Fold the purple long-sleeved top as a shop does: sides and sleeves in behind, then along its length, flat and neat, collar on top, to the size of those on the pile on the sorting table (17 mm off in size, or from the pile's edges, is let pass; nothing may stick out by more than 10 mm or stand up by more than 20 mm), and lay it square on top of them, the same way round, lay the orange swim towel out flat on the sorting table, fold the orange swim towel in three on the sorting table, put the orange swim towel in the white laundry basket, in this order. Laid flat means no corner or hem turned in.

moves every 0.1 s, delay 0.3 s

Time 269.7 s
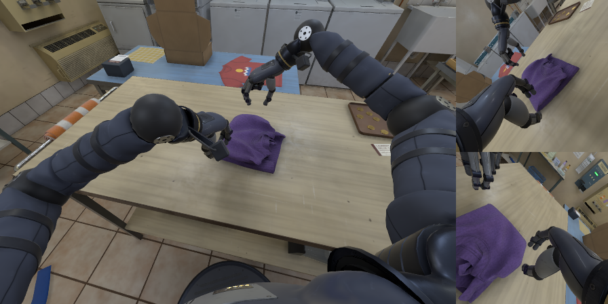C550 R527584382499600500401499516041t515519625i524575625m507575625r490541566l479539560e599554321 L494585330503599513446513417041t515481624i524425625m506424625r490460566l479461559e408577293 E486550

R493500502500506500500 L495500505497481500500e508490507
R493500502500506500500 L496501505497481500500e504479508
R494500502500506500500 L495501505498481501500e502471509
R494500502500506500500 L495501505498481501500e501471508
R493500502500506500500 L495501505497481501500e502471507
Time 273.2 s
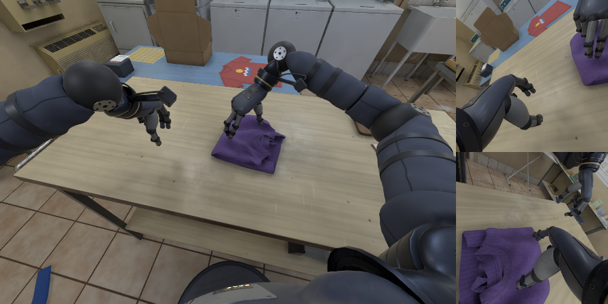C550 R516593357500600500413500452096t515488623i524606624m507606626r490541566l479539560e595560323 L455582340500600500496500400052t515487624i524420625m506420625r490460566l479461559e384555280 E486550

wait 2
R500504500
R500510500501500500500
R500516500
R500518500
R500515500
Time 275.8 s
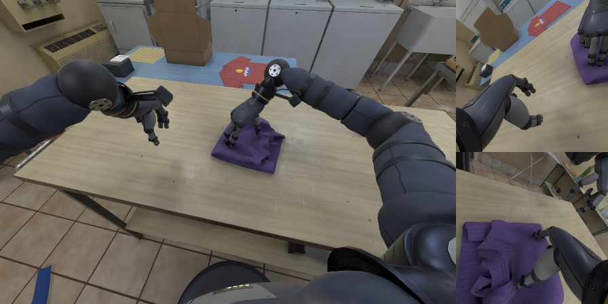C550 R516604357499600500413499450096t515488623i524606624m506606625r490541566l479539560e595565322 L454581340500600500496500400052t515487624i524420625m506420625r490460566l479461559e383555279 E486550

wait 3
R500501500
Rm500499500
hold
R500502500501501499500
R500502500501508499500
R500501500500514500500
R501501500500517500500
R500502500500518500500
R500502500500518500500
R499502500500518499500
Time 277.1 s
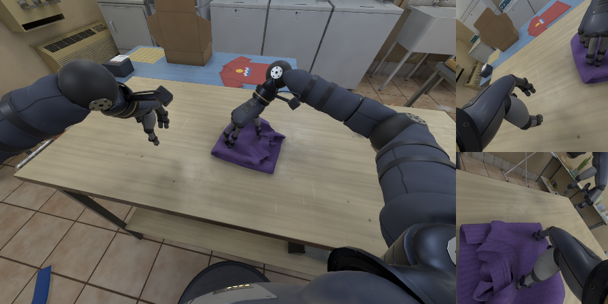C550 R516604357500600500409500459096t515488623i524606624m507606625r490541566l479539560e597565321 L454581340500600500496500400052t515487624i524420625m506420625r490460566l479461559e383555279 E486550

R499502500500518499500
R500502501500518500500
R501503501500518500500
R501503500500518499500
R501502500500518499500m498499501
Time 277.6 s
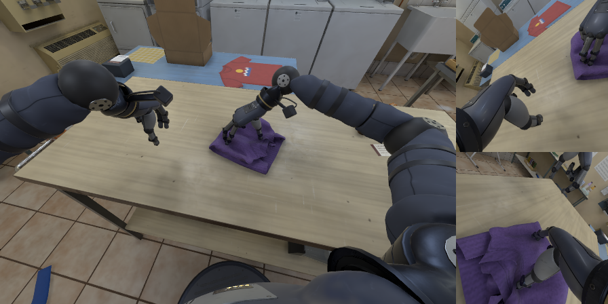C550 R516604356500600500400500490096t515488623i524606624m507607625r490541566l479539560e603565317 L454581340500600500496500400052t515487624i524420625m506420625r490460566l479461559e383555279 E486550

R501502501500517499500m498498501
R500502500500511499500
hold
Rm498497501
hold
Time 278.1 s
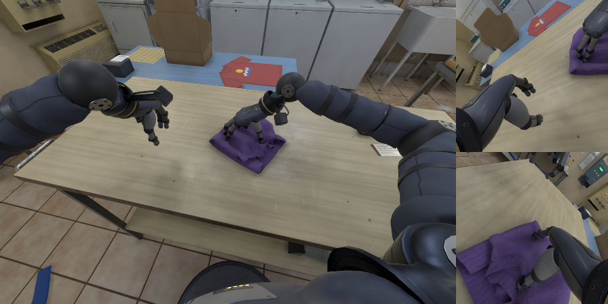C550 R516605357500600501402500522096t515488623i524606624m507608625r490541566l479539560e608564314 L454581340500600500496500400052t515487624i524420625m506420625r490460566l479461559e383555279 E486550

hold
hold
Rm499497501
hold
hold
hold
hold
Rm499497500
hold
hold
hold
hold
hold
hold
hold
hold
Rm500497501
hold
hold
hold
hold
hold
hold
hold
hold
hold
hold
Rm499498501
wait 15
Rm499497500
R501504500500500501500
R502505500500500503500
R502505500500500504500
R502505500501500503500
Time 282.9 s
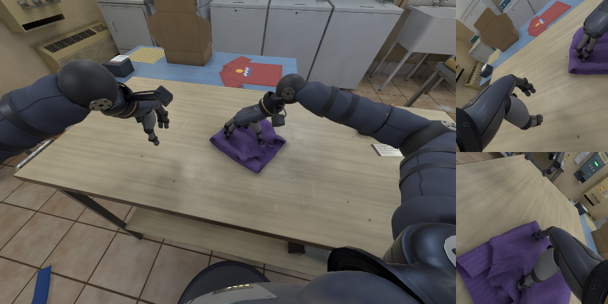C550 R516604357500600501403499526096t515488623i524606624m506606625r490541566l479539560e608564313 L454581340500600500496500400052t515487624i524420625m506420625r490460566l479461559e383555279 E486550

R501505500500500502500
hold
Rm499498501
R501504501
hold
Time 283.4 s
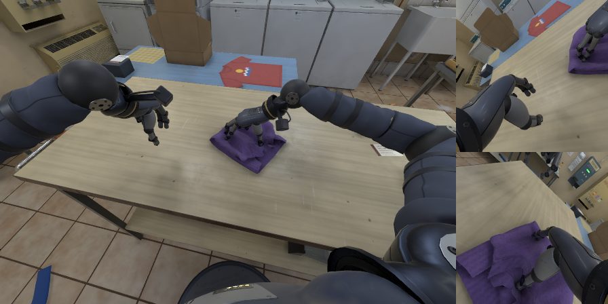C550 R516606357493600502404492526096t515487623i524606624m506606625r490541566l479539560e611565311 L454581340500600500496500400052t515487624i524420625m506420625r490460566l479461559e383555279 E486550

hold
R500504500500500499500t500501500
Rm499497501
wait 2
Rm499498501
Rt500502500
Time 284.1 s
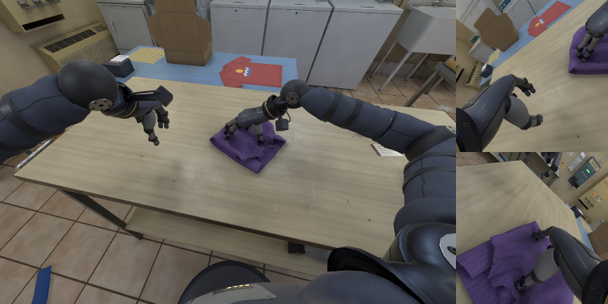C550 R516606357493600503404492525096t515488622i524606624m506606625r490541566l479539560e611565311 L454581340500600500496500400052t515487624i524420625m506420625r490460566l479461559e383555279 E486550

Rt500504500
Rt501504501
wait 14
Rm500498500
hold
hold
Rm499498501
hold
hold
hold
R500505501499504499500
R500505500499509499500
R500504500499512500500
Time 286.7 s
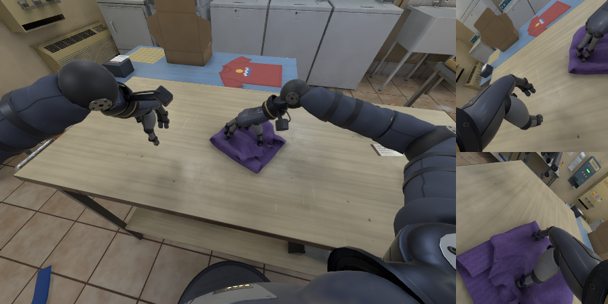C550 R516606357493600503404493526096t515491623i524606624m506607625r490541566l479539560e611565311 L454581340500600500496500400052t515487624i524420625m506420625r490460566l479461559e383555279 E486550

R501505500499512500500
R501505500499512499500t502501500
R501504500499512499500m499497501
R501504500500513499500
R501505500500513499500t503500500
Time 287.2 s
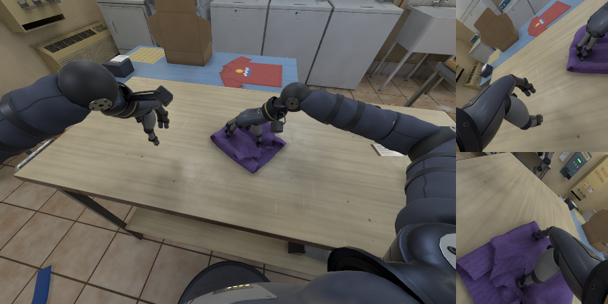C550 R516606357493600503408492539096t514491623i524606624m507607625r490541566l479539560e612565310 L454581340500600500496500400052t515487624i524420625m506420625r490460566l479461559e383555279 E486550

R501505500499513499500
R501505500499512499500
R501505499499512499500t503500500
R501505499499512500500m498496500
R501505500499509500500
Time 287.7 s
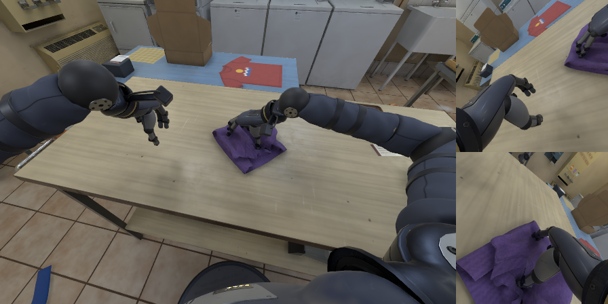C550 R516606357494600505419492558096t515492623i524606624m507607625r490541566l479539560e612565310 L454581340500600500496500400052t515487624i524420625m506420625r490460566l479461559e383555279 E486550

R501504500499504499500t503500500
Rm499497501
hold
Rt503501501
Rt503500500
